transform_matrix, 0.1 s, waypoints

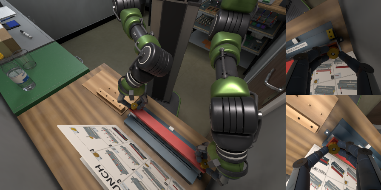R 470 -23 127, -1 3 -100, -37 93 3, 21, tips 0 -20 145, 12 18 147, -12 18 147. L 596 269 128, -4 -2 -100, 78 62 -4, 21, tips 0 20 145, 12 -18 146, -12 -17 146. Base. Camera 733 97 604, -55 -17 -82, -33 95 2
right matrix: -0.929 -0.369 -0.006 0.470 -0.369 0.929 0.029 -0.023 -0.005 0.029 -1.000 0.127; gripper: 0.021; thumb: 0.000 -0.020 0.145; index: 0.012 0.018 0.147; middle: -0.012 0.018 0.147
left matrix: -0.625 0.780 -0.040 0.596 0.781 0.624 -0.021 0.269 0.008 -0.045 -0.999 0.128; gripper: 0.021; thumb: 0.000 0.020 0.145; index: 0.012 -0.018 0.146; middle: -0.012 -0.017 0.146
base: 0.000 0.000 0.000

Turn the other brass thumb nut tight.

right matrix: -0.990 -0.140 -0.004 0.471 -0.140 0.990 0.022 -0.023 0.000 0.022 -1.000 0.128; gripper: 0.007; thumb: 0.000 -0.013 0.143; index: 0.012 0.012 0.145; middle: -0.012 0.013 0.145
left matrix: -0.412 0.911 -0.025 0.597 0.911 0.411 -0.012 0.269 0.000 -0.028 -1.000 0.129; gripper: 0.006; thumb: 0.000 0.012 0.142; index: 0.012 -0.014 0.145; middle: -0.012 -0.012 0.144
base: 0.000 -0.001 0.000
